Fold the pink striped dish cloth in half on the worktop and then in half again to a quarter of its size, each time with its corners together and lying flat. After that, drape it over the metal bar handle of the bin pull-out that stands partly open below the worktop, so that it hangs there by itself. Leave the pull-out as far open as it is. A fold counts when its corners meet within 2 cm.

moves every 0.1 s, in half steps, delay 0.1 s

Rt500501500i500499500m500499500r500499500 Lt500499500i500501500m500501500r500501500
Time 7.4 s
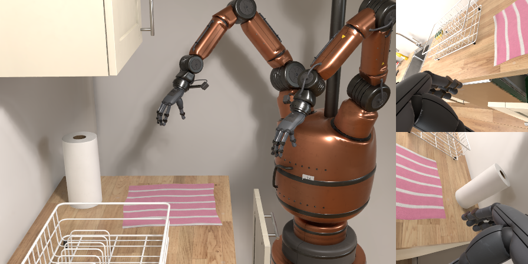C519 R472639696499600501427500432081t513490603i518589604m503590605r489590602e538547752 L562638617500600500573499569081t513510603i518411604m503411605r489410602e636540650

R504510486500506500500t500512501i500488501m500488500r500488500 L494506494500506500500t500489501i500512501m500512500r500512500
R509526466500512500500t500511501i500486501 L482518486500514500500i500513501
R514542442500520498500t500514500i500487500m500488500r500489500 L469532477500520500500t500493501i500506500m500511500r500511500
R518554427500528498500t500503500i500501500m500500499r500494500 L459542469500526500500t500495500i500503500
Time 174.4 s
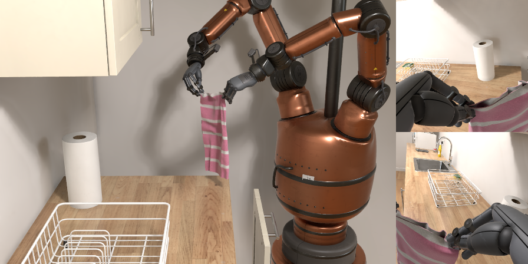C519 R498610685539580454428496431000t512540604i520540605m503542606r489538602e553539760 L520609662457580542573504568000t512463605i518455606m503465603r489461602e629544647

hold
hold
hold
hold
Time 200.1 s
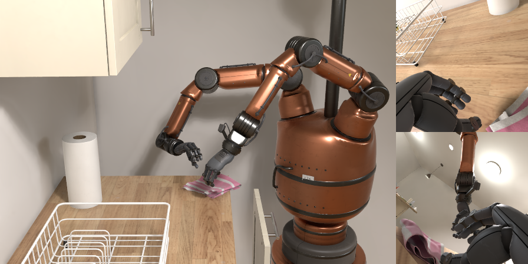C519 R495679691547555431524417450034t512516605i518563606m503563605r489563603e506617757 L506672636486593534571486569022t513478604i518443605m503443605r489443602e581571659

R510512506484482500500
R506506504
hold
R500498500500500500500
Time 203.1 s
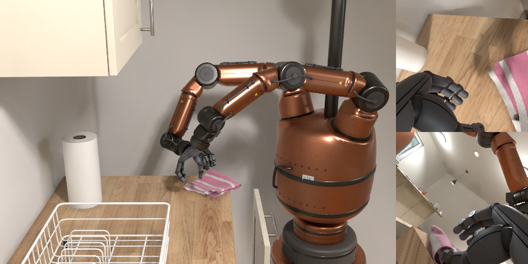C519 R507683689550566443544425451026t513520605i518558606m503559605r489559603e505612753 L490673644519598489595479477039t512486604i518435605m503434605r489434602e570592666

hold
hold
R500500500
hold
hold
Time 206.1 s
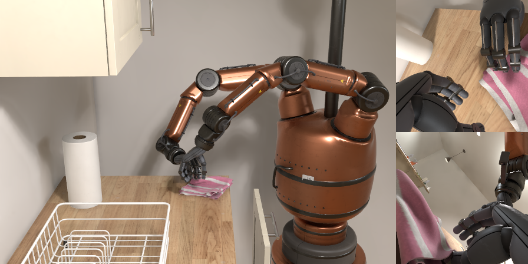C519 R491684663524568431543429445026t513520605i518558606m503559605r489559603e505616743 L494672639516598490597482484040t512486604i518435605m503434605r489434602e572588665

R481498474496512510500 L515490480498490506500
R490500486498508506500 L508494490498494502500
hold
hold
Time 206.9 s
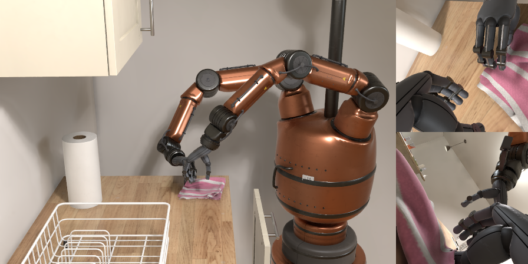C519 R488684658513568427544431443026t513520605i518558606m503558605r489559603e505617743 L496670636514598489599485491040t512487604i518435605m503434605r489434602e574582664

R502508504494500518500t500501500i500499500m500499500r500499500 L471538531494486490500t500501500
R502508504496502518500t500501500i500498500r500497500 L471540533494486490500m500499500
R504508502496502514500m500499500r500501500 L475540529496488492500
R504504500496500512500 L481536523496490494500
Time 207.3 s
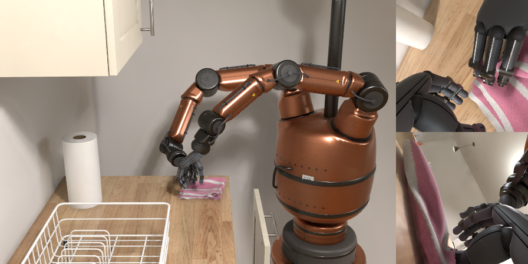C519 R488686658504566425552435445023t513521605i518557606m503557605r489556603e505616745 L490679642522597487598478502041t513488604i518434605m503434605r489433602e568593672

R502502500r500501500 L488530514
Ri500501500 L494524508500498500500
R502500500t499500500 L498520504500498500500
R502500500 L498518502
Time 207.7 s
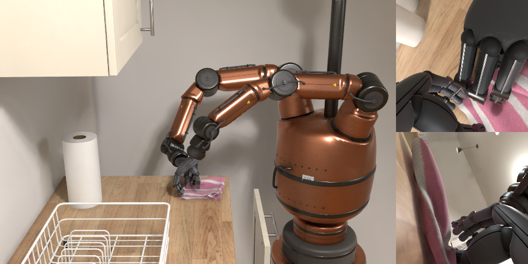C519 R488687658501566425555436445022t513522605i518556606m503557605r489557603e505617745 L488685645525596487597476506042t513488604i518434605m503433605r489433602e566603675

L498512502
hold
Rt500499500
R500500500
L502500498i500498501
R500502500 L502502492
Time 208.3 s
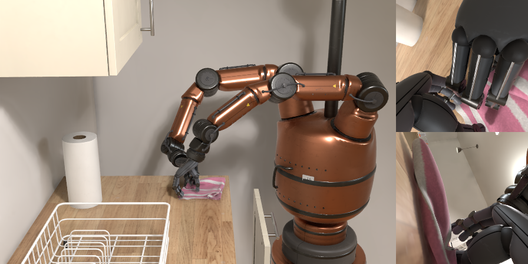C519 R488687658501566425555436445022t512522604i518557606m503557605r489557603e505617745 L487687645525596487597476506041t513488604i518435605m503433605r489433602e566605675

R500502500502500498500 L502504486
Rt501499500 L502504482i500498500
L501504478i500497500
L501504476
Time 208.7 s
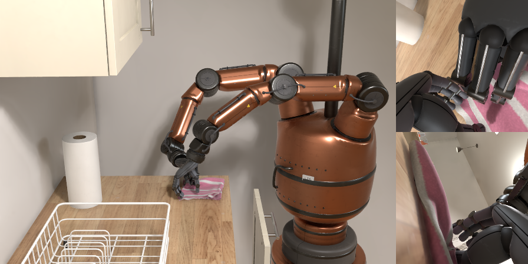C519 R488687658502566425554436445022t512522604i518557606m503557605r489557603e505617745 L487687644524596487597476506041t513488604i518435606m503433605r489433602e566606674

L503506478i500496500
L504506486
Rt501498501 Li500496500
hold
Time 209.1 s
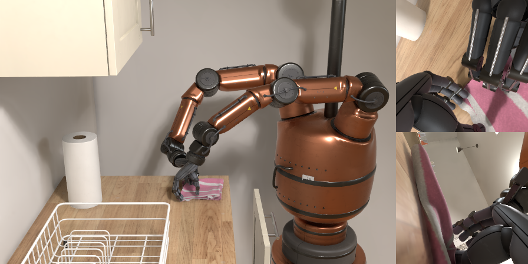C519 R488687658502566425554436445022t512523604i518557606m503557605r489557603e505617745 L487687640524596487597476506041t513488604i518434605m503433605r489433602e566608671

L502504498
hold
Rt502498500
hold
R500502500502500498500t502497500
R500506498504502494500 Li499496500
R500506498506502494500 Li499496501
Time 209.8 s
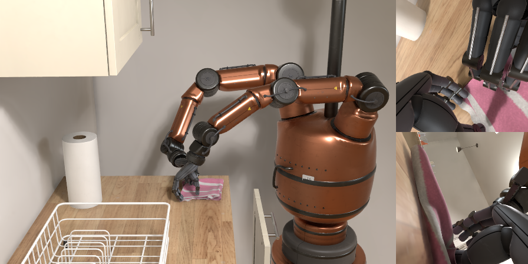C519 R488687658502567425554436445022t513523604i518557606m503557605r489557603e505617745 L487687639524596487597476506042t513488604i518434605m503433605r489433602e566608670

hold
R500504500
Rt502495501
Li500496500
Rt503494501 L502504494500494500500
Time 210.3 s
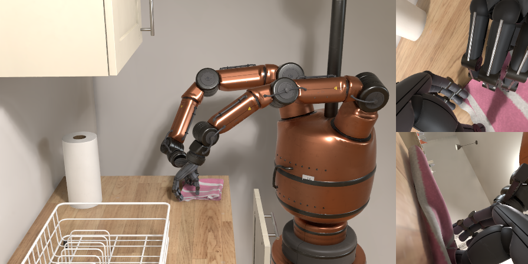C519 R488687658503568427552436443021t512524604i518557606m503557605r489557603e505616744 L487687639524596487597476506042t513488604i517434606m503433605r489433602e566608671

L502504488498482500500
L504506484496474502500
Rt503493502 L504506484496474504500
L504506486498480502500
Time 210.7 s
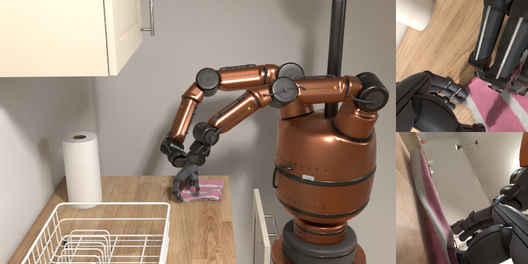C519 R488687658503568427552436443021t512524604i518557606m503557605r489557603e505616744 L487687638524596489596478517042t513488604i518433606m503433605r489433602e566609672

L502504492498490500500
Rt503492501
Li499498499
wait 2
Rt504491501
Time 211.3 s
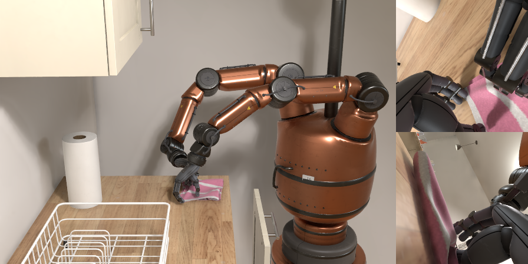C519 R488687658503568427552436443021t512523604i518557606m503557605r489557603e505616744 L487688636524597490595480526042t513488604i517432605m503433605r489433602e566609673

Li500499501
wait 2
L502502504i500499500
L504502510
Rt504491502 L502502514
L502502516i501500500
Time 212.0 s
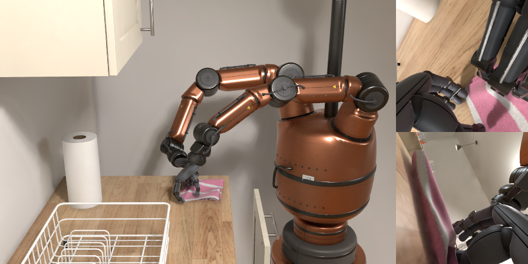C519 R488687658503568427552436443022t513523604i518557606m503557605r489557603e505616744 L488687637524597489594480526042t513488604i517432605m503433605r489433602e566608674

L502502516500504500500
Rt503490501 L502500514502506500500
L500500510i501500501e498500510
L500500504500502498500i500501501e498504506
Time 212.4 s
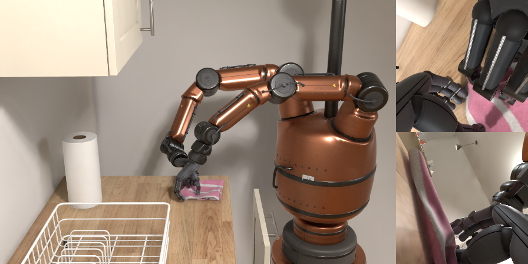C519 R488687658503568427552436443022t513523605i518557606m503557605r489557603e505616744 L488687640523597489595480523042t513488604i518433605m503433605r489433602e566606676

Le500502502
hold
hold
Rt503490501
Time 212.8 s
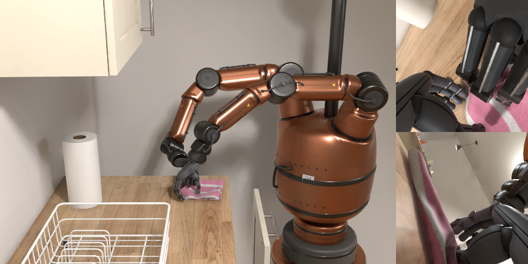C519 R488687658503568427552436443022t513523605i518557606m503557605r489557603e505616744 L488687641524597489595479523042t513488604i518433606m503433605r489433602e565606677

Li500500499
Rt503489501 L500502498
L500502492500498500500
L500502484500496500500
L499502480500496500500
L500500482500496500500
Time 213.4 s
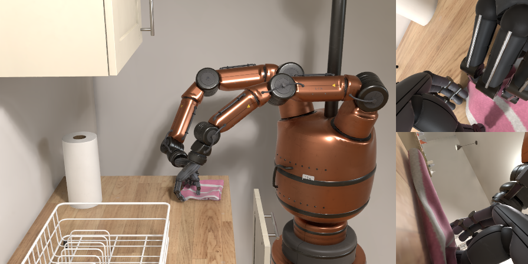C519 R488687658503568427552436443022t513522604i518557606m503557605r489557603e505616744 L488688639524597489595479524041t513488604i518434605m503433605r489433602e565607676

L498492490
L494486500498498500500
L488486510496494498500
L483492520492492498500
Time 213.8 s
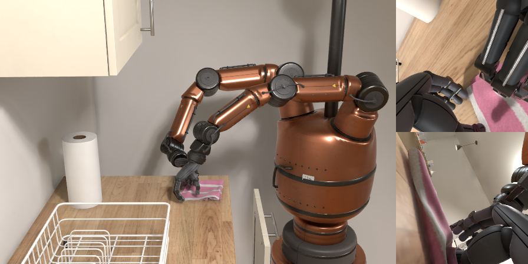C519 R488687658503568427552436443022t513522604i518557606m503557605r489557603e505616744 L487686637524596489594480527042t513488604i518434605m503433605r489433602e566608675

L481498525492492498500
L483498524492492498500
L488500514
hold
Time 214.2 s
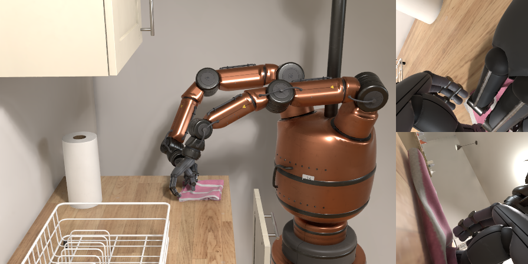C519 R488687658503568427552436443022t513522604i518557606m503557605r489557603e505616744 L484685642526595486592480533042t513488604i518434605m503433605r489433602e565613678

L500500500
hold
hold
hold
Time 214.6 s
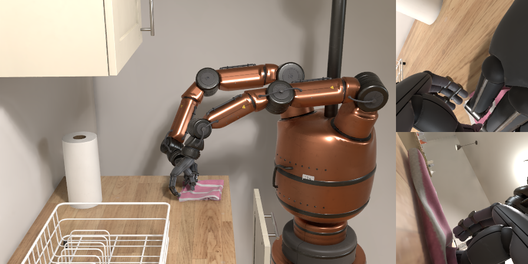C519 R488687658503568427552436443022t513522604i518557606m503557605r489557603e505616744 L484685642526595485592480534042t513488604i518434605m503433605r489433602e565614678

hold
hold
Rt503489501 L498500498
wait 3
L502506506
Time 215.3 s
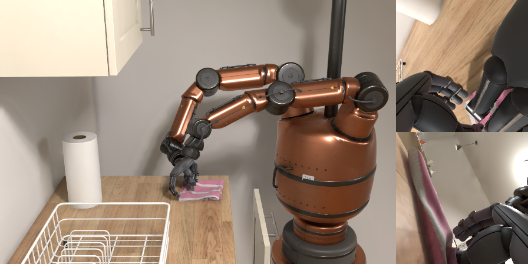C519 R488687658503568427552436443023t513522604i518557606m503557605r489557603e505616744 L483685642526595485592480534042t513488604i518434605m503433605r489433602e565615677

L502512510
R500506502 L502516508
R500504502 L500516504
L500510502
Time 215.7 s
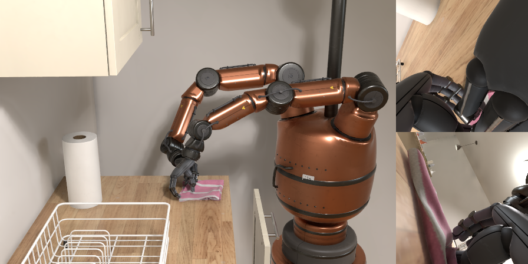C519 R488687658503568427552436443023t513522604i518557606m503557605r489557603e505616744 L484687643526595485592480534042t513488604i518434605m503433605r489433602e565615679

hold
Rt503491501
Rt503492501 Li501499501
Li501498501
R500504506
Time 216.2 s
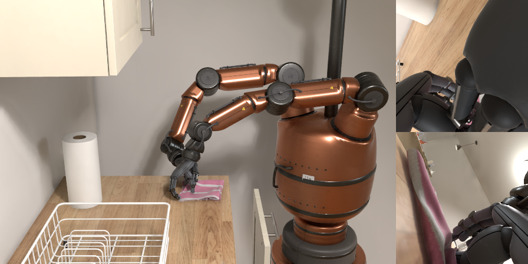C519 R488687658503568427552436443024t513521604i518557606m503557605r489557603e505616744 L484688644526595485592481534041t513488604i517435605m503433605r489433602e565616679

R504504512t503493502 L502506500
R506504516
R506504518t503494501 Li501497501
R506504518
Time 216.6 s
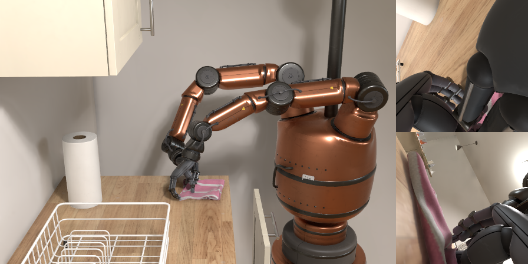C519 R489686660503568427552436443024t512520605i518557606m503557605r489557603e505615746 L483688644525595485592481534041t513488604i517435605m503433605r489433602e565616679

R506504516t504495500 Li502496501
R504504510
Rt503496500 Li502495500
Li501495500
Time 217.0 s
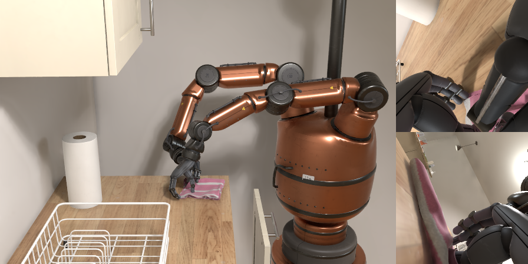C519 R490686663503568427552436443024t513520605i518557606m503557605r489557603e505614748 L483688644525596485592481534041t513488604i518435606m503433605r489433602e565615679

R500504502t503497501
Rt503497501 L502506500i501494500
L504496498502500498500
Rt503497500 L508488498504502498500
Rt503497500 L514490496506504500500i500496500
L518496498508506502500i499502500
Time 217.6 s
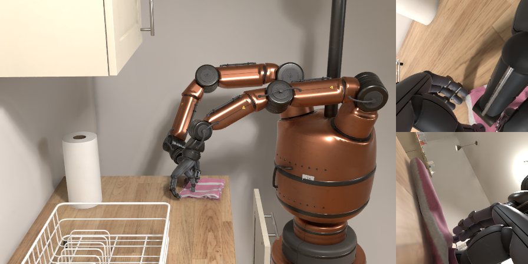C519 R490687663503568427551436443023t513521605i518557606m503557605r489557603e505614748 L484687643526595486592480533044t513488604i519430606m503433605r489433602e565613679

R502502504 L514506500i499504500
R500500508 L504510500
R496498514502500496500t501497501 L500508500
R493496520502500492500t501498501 L502504500
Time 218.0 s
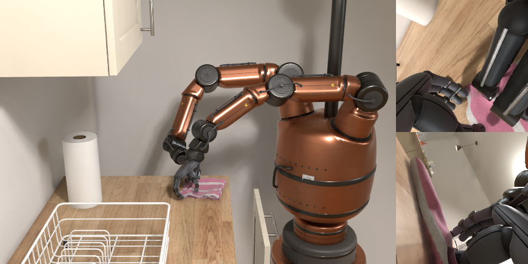C519 R490687663503568427551436443023t514521604i518557606m503557605r489557603e505613748 L487687643525596489593479530043t513488604i518432605m503433605r489433602e565609680

R489496524502500492500t500498501
R485498528502498492500t500499500
R483498528502498490500t499500500e502506514
R481496529504500490500t499499500m500501500r500501500
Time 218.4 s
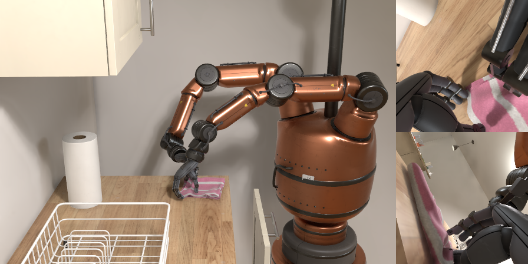C519 R488686668507569428548435442025t514520605i518557606m503557605r489557603e505613750 L487687643525596489593480530042t513488604i518434605m503433605r489433602e565609680

R477496531506500488500t499500500
R473492529506500486500t499498500i500502500m500502500r500502500 Li500499500
R467482527510502482500t499499500
R463472527513504478500t499498500i500503500m500503500r500503500 Li500499500
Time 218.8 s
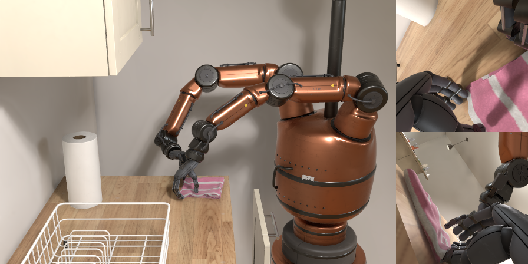C519 R483685675514571431542432440025t513520605i518557606m503558605r489558603e505614751 L487687643525596489593480530042t513488604i518434605m503433605r489433602e565609680

R463466523513504478500
R466468519511504480500t500499499
R480478511508504488500
R494492502
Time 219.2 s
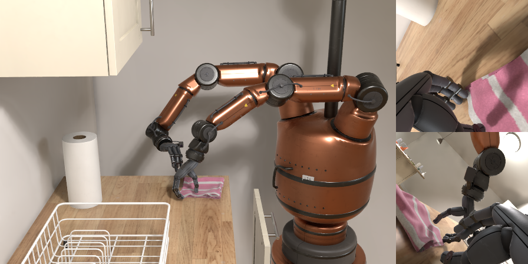C519 R476679681524574437529433432030t513518605i518560606m503561605r489561603e505612750 L487687643525596489593480530042t513488604i517434605m503433605r489433602e565609680

Li500498500
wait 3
R500500500
hold
hold
R500500498 L504482500502500500500i501498501
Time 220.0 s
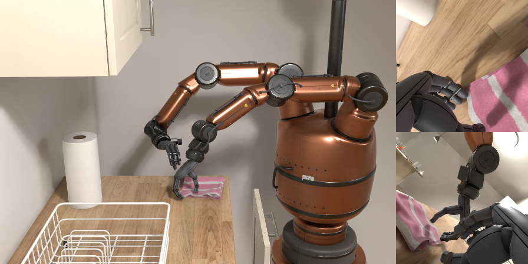C519 R475678681524574438527433431030t513518604i518560606m503561605r489561603e505611750 L487688643525596489593480530042t513488604i517433605m503433605r489433602e565609680

L512464502502504502500i501499501
L528460507504514510500
L548468515508522516500i500502500
L559474520510528518500
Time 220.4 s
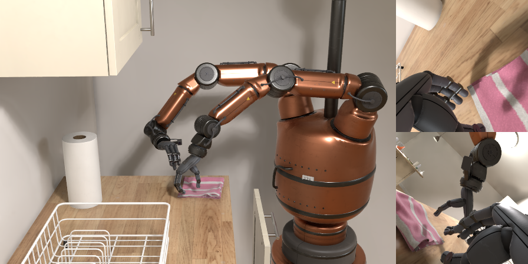C519 R475678681524574438527433431030t513518604i518560606m503561605r489561603e505611750 L489682644521597489595482525043t513488604i518432606m503433605r489433602e566598681

L563480520510530518500t500499500r500501500
L563480520512530518500m500501500
L561478520513530520500
L551480519508526518500
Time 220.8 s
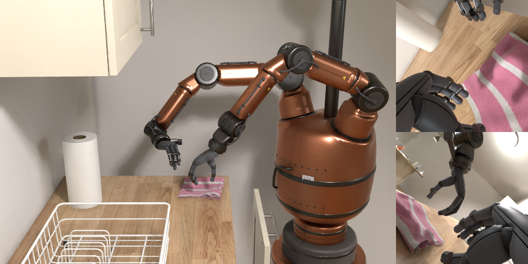C519 R475678681524574438527433431030t513518604i518560606m503561605r489561603e505611750 L502677648506600495600494503041t513487604i518433606m503433605r489434602e578576662

L538484513506520514500
R500500502 L522492507506512506500
L508498502504504502500
hold
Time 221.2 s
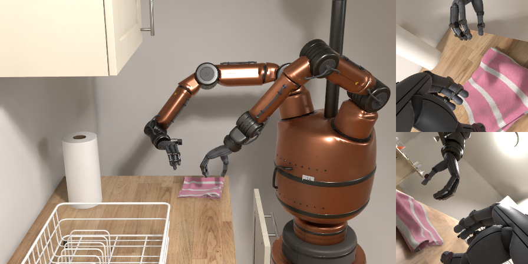C519 R475678681524574438527433431030t513518604i518560606m503561605r489561603e505611750 L510674652495600500599505488041t513487604i518434606m503434605r489434602e590574642

hold
hold
hold
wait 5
L500516500
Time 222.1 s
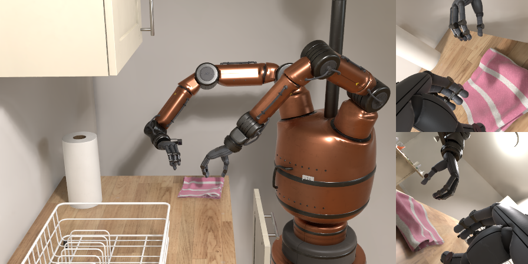C519 R475678681524574438527433431030t513518604i518560606m503561605r489561603e505611750 L510674652495600501599505488041t513487604i518434606m503434605r489434602e590574641

L500536500
L502546500
L502546500
L500540500
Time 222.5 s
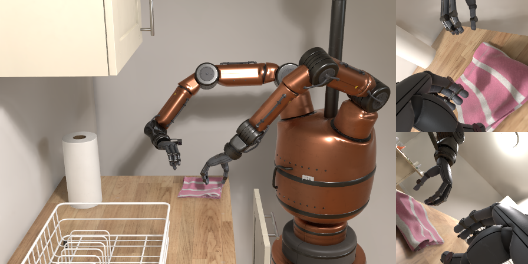C519 R475678681524574438527433431030t513518604i518560606m503561605r489561603e505611750 L510682652495600501599505488041t513487604i518434606m503434605r489434602e589580639

L500532500
L500528500
L502524500
L502514500
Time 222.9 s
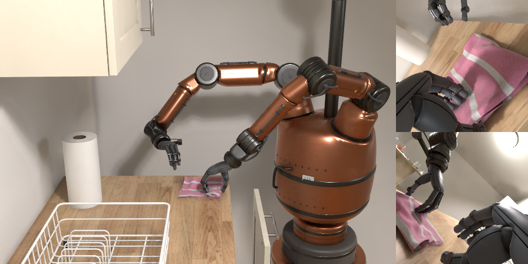C519 R475678681524574438527433431030t513518604i518560606m503561605r489561603e505611750 L510689652495600501599505488041t513487604i518434606m503434605r489434602e588586636

hold
Li499501499
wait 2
L502504500
Lt499495500i500505500m500505500r500505500
L500502500
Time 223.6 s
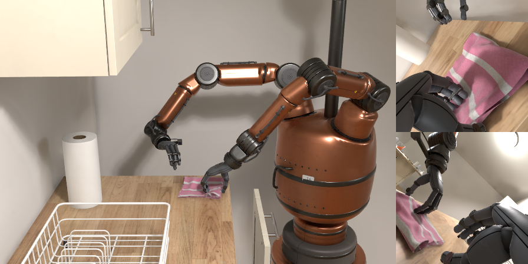C519 R475678681524574438527433431030t513518604i518560606m503561605r489561603e505611750 L510689652495600501599505488040t513487604i517435605m503434605r489434602e587587636

Lt500495500m500505500r500505500
Lt500496500i500504500m500505500r500505500
Lt500496500m500505500r500505500
Li500504500m500505500r500505500
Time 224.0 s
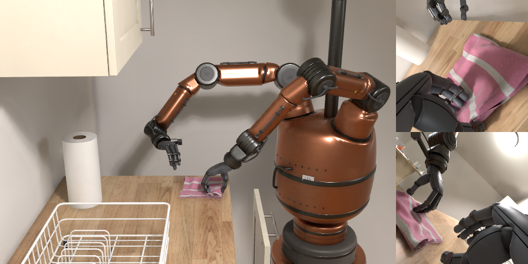C519 R475678681524574438527433431030t513518604i518560606m503561605r489561603e505611750 L510689652495600501599505488032t512484604i517440605m503440605r489440602e587587636

Lt500496500i500504500m500505500r500505500
Lt500495500m500505500r500505500
Li500504500m500505500r500505500
Lt500495500m500505500r500505500
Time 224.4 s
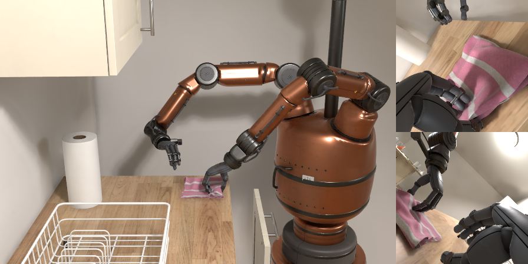C519 R475678681524574438527433431030t513518604i518560606m503561605r489561603e505611750 L510689652495600501599505488023t513480604i517444605m503445605r489446602e587587636

Lt500495500i500503500m500505500r500505500
Lt500495500i500503500m500505500r500505500
Lt500495500i501503500m500505500r500505500
Lt500494500i501503501m500505501r500506500
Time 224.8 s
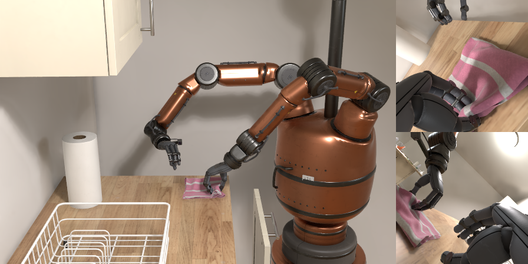C519 R475678681524574438527433431030t513518604i518560606m503561605r489561603e505611750 L510689652495600501599505488013t513475605i517448605m503451605r489452602e587587636

Li500503500m500505500r500506500
Lt500493499i500504500m500501500r500506500
Lt500492499i500505500
Li500505500
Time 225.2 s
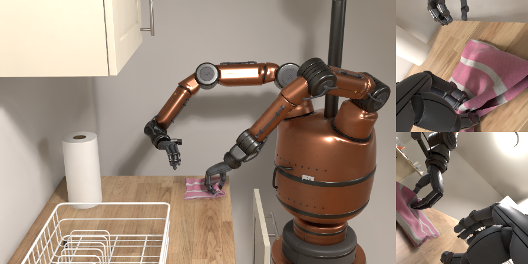C519 R475678681524574438527433431030t513518604i518560606m503561605r489561603e505611750 L509689652494600500599506488007t513473605i518451605m503454606r489458603e587587636

Lt500497499i500506500
Lt500498499i500507499
Li500508498
Lt500492498i499505498m500501499
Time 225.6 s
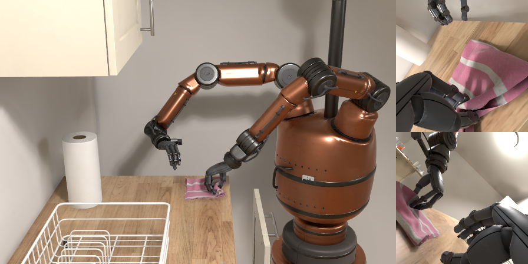C519 R475678681524574438527433431030t513518604i518560606m503561605r489561603e505611750 L510689652494600501599506488005t513472605i518455606m503453605r489461603e587587636

Lt501485496i499506498m500503499
Lt502478493i499509496m500505498
Lt503478492i499510496
Lt502479492m501505498
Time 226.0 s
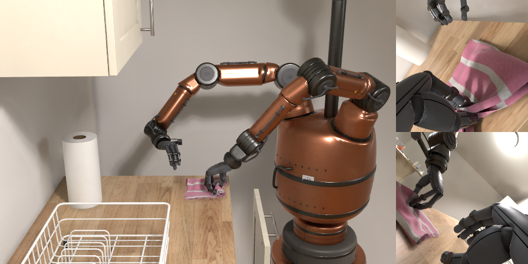C519 R475678681524574438527433431030t513518604i518560606m503561605r489561603e505611750 L510689652495600501599505488002t512470605i518457606m503455605r489461603e587587636

hold
Lt502479492
Li498511495
L502502502m500505498
L500484502500500500500t502478492
L496464502
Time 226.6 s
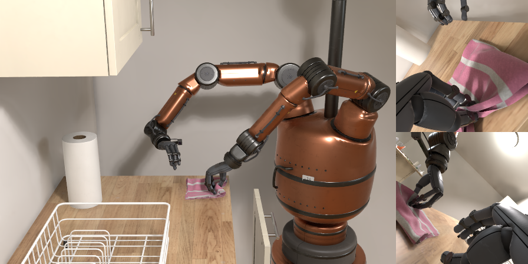C519 R475678681524574438527433431030t513518604i518560606m503561605r489561603e505611750 L510688652495600501599505488000t513470605i520458606m504455605r489461603e587587636

L494452502500500502500
L496456502
L498472500500500502500
hold
